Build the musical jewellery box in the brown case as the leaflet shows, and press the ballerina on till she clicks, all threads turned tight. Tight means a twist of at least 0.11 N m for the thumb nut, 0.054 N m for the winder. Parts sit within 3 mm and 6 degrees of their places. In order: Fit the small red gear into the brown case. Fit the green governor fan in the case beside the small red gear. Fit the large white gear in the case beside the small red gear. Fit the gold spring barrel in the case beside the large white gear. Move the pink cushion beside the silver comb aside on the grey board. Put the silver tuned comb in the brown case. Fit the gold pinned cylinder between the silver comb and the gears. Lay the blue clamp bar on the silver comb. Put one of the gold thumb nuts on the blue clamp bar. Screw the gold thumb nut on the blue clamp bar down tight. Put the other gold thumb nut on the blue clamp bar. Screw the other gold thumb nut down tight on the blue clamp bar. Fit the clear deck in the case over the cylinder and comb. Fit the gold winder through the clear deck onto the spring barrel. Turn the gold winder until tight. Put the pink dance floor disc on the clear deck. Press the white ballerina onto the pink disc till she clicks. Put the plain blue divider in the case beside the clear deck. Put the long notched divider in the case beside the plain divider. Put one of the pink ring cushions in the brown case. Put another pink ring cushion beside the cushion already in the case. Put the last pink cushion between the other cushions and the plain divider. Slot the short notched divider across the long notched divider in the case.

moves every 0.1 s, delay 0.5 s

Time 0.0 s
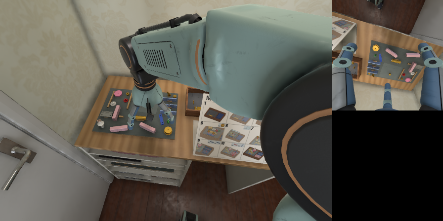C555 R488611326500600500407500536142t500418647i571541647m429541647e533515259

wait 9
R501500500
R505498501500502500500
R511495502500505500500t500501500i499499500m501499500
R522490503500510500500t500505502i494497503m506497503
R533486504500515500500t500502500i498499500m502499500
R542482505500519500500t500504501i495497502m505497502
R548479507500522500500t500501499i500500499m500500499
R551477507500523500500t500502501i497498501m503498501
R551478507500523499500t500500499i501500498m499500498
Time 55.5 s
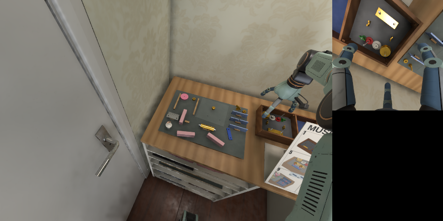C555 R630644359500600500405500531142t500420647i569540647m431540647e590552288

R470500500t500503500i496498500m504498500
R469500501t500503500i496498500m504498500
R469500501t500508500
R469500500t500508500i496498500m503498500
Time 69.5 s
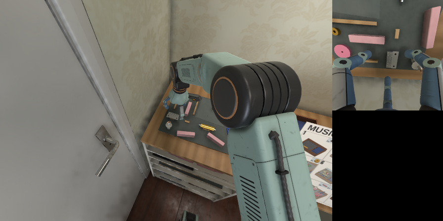C555 R517655362500600500428500430086t500451647i544526647m454526647e536545292

R494500496500488500500t500505500i495498500m505497500
R496500497500490500500i495498500m505497500
R497500497500492500500i495498500m505497500
R498500498500495500500t500502499i498499499m502499499
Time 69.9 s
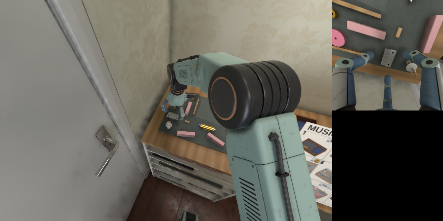C555 R514655360500600500445500416075t500457647i540523647m460523647e535544291

R498500499500497500500t500506499i494496499m507496498
R499500500t500501500i498499500m501499500
hold
hold
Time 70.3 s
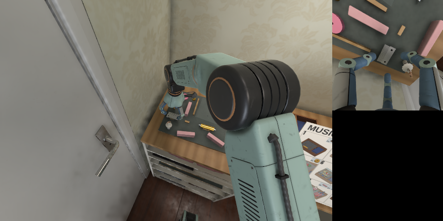C555 R512655359500600500460500408064t500462647i535521647m465520647e534543290

R500506500t500498500m499501500
R500513500t500499500
R500520500500499500500
R500523500
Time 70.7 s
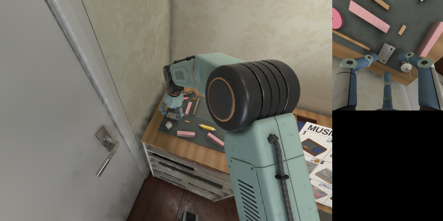C555 R511655358500600500464500407055t500465646i531518646m469517646e534543290

R500520500
R500512500
R500506500
hold
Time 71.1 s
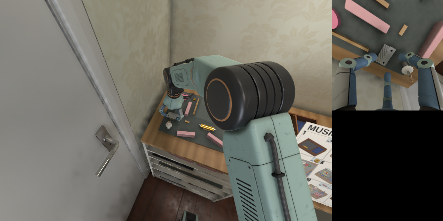C555 R511659358500600500464500407058t500463646i532519647m468518647e533545291

hold
Rt500505500i496497500m504497500
hold
Rt500505500m504498500
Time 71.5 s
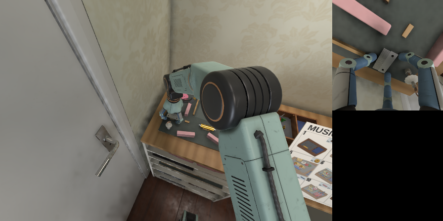C555 R511666358500600500465500406058t500463646i532519647m468519647e532549294

R500500500t500505500i496497500m504498500
Rt500499500i496497500m504498500
Rt500499500i495497500m500499500
Rm499500500
Rt500502500i499499500m501499500
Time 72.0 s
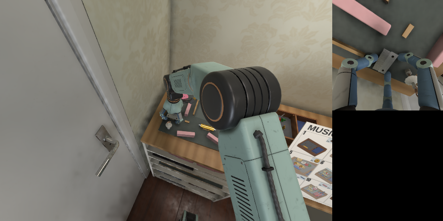C555 R511666358500600500465500406050t500467647i529517647m471516647e532549294

Rt500506498i496497498m506496498
Rt500509497i492495496m511494496
Rt500509497i491494496m510494496
Rt500509498m506494498
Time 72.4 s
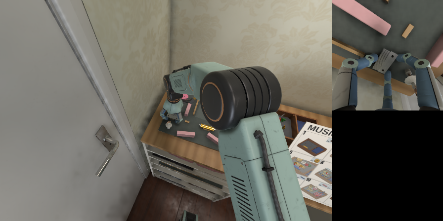C555 R511666358500600500465500406048t500466647i526515647m473516647e532549294

Ri496494499m503494499
Ri498494499m501494499
Ri499494499m501493499
Rt500506498i499496499m501496499
Rt500502500i500498500m501499500
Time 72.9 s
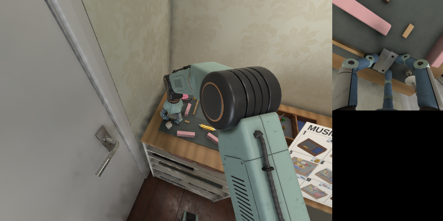C555 R511666358500600500465500406040t500468646i521514645m479515645e532549294

Rt500499500i501501500m499501500
Rt500497500i503502500m497502500
Rt500496500i505503500m495503500
Rt500494500i510504501m490504501
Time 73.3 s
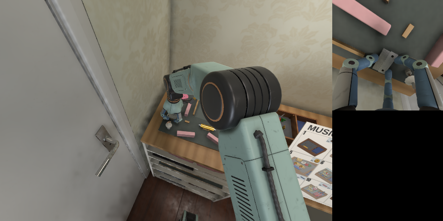C555 R511666358500600500465500406039t500468647i520514645m479514645e532549294

Rt500498500m492503501
Rm494501501
Ri503501500
R500501500i502500500
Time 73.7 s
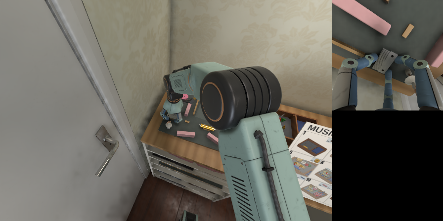C555 R511666358500600500465500406043t500465647i522515645m478516645e532549294

Rt500506499i497497500m504497500
R500501500
Rt500506499
Rt500505500i496498500m504497500
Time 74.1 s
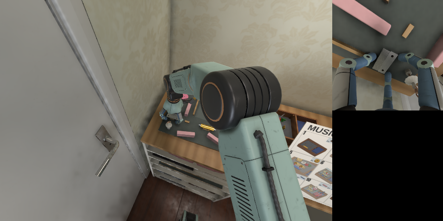C555 R511666358500600500465500406057t500462647i531519646m469518646e532549294

Rt500499500i496498500m505497500
Ri501500500
hold
Rm506496499
hold
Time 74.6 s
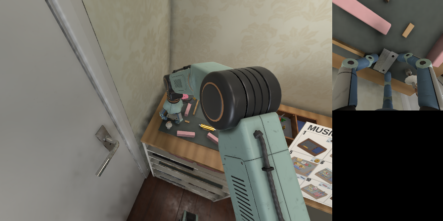C555 R511666358500600500465500406050t500468646i528516646m470518647e533549294

Rt500503499i496498499m505497498
Rt500506499i491495498m508495497
Rt500508498i489494497m509494496
Ri492494497
Rt500509498i495494498m505495498
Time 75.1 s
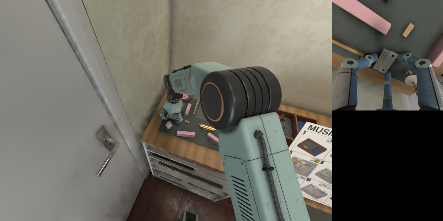C555 R511666358500600500465500406050t500466646i528516646m471517647e533549294

Ri498495499
Rt500508498m503494499
Ri495495498m505495498
R500500500
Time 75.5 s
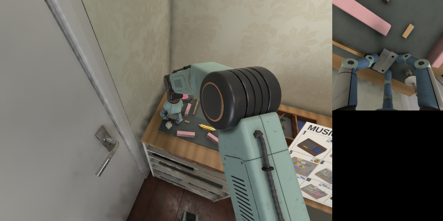C555 R511666358500600500465500406042t500468646i523515645m477515645e532549294

R500495500
R502489500
R509484502
R520483504
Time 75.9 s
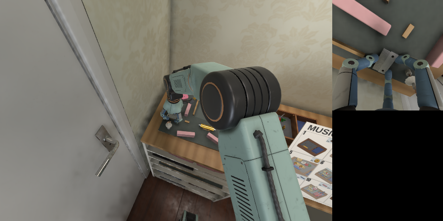C555 R511666358500600500465500406040t500468646i522514645m479514645e532549294

R534482507
R546483510
R552485511500500499500
R553487511
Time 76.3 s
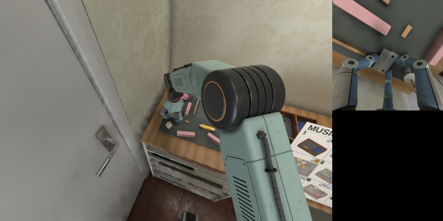C555 R513662359500600500465500406038t500468646i520514645m480514645e534547293

R551488511
R547489509
R538491507
R530493506500500499500
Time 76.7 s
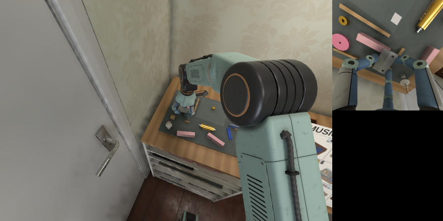C555 R531655362500600500465500406038t500468646i520514645m480514645e543543292

R520496504
R512497503
R505498501
hold
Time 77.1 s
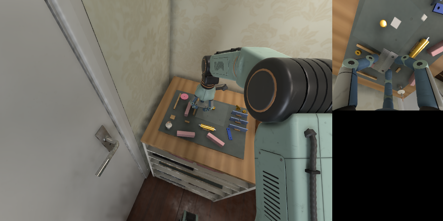C555 R549651366501600500465501406038t500468646i520514645m480514645e551543292

R500500500
hold
hold
B500498500
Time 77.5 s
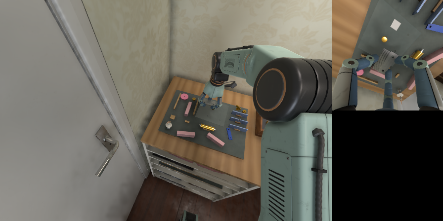C555 R557649367501600500465501406038t500468646i520514645m480514645e555543292

B500494500
B500491500
B500487500
B499484500
B499480500
B499477500
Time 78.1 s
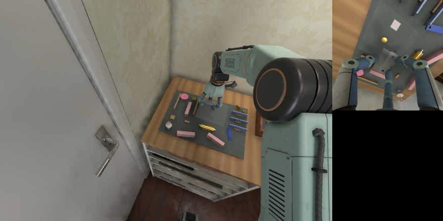C555 R557649367501600500465501406038t500468646i520514645m480514645e556543292

B500474500
B500471500
B499469500
B499467500
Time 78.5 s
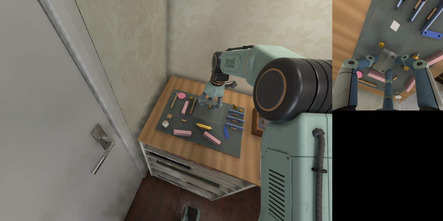C555 R557649367501600500465501406038t500468646i520514645m480514645e556543291

B499465500
B499464500
B499463500
B499462500
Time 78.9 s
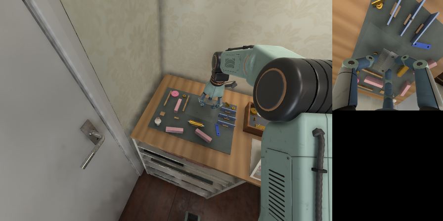C555 R557649367501600500465501406038t500468646i520514645m480514645e555543292

B499461500
B499461500
B499461500
B499462501
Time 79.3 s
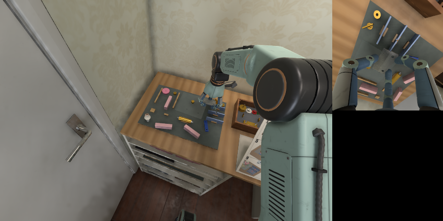C555 R557649367501600500465501406038t500468646i520514645m480514645e555543292

B500463501
B500465500
B499467500
B499469500
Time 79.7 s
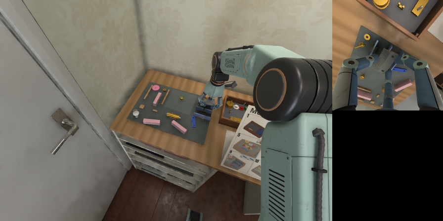C555 R557649367501600500465501406038t500468646i520514645m480514645e555543292

B499471500
B499473500
B499476500
B500480500
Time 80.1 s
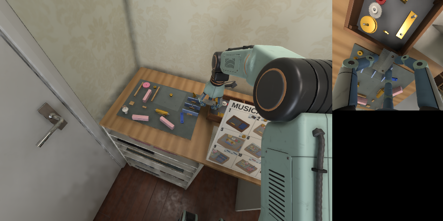C555 R557649367501600500465501406038t500468646i520514645m480514645e557543291

B500483500
B500487500
B500490500
B500494500
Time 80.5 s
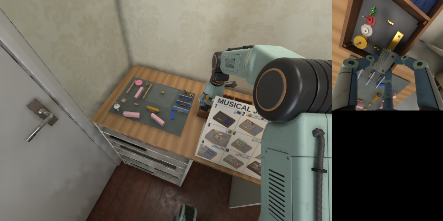C555 R557649367501600500465501406038t500468646i520514645m480514645e555543292

hold
hold
hold
R500504500
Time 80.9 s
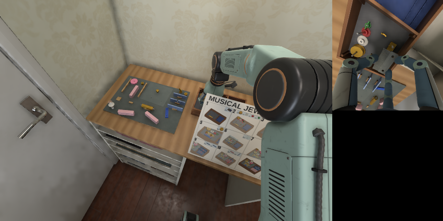C555 R557649367501600500465501406038t500468646i520514645m480514645e555543292

R500509501499501500500
R500515501
R499517502499501499500
R500514501
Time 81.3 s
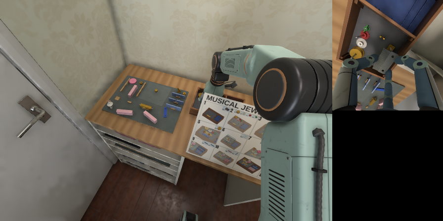C555 R557649367501600500465501406038t500468646i520514645m480514645e555543292

R500509500
hold
R500501500
hold
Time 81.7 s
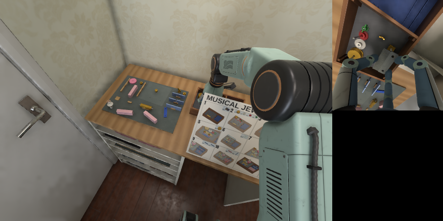C555 R557653368501600499464500407038t500468646i520514645m480514645e555546294

hold
R500500500
R500501500499500501500
R500502500498500501500
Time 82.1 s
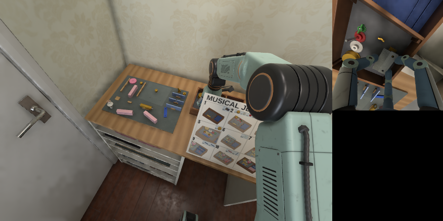C555 R557657368502600499463500407038t500468646i520514645m480514645e555548295

R500502500
R500502500498500501500
R500503500
R500504501498500501500
R500503501498500501500
R500504501497500501500
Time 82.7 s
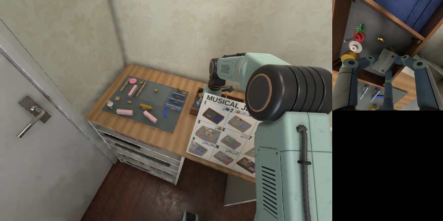C555 R557658368501600497463498407038t500468646i520514645m480514645e555549296

R501504500497500501500
R501503500498500501500
hold
R500501500499500500500
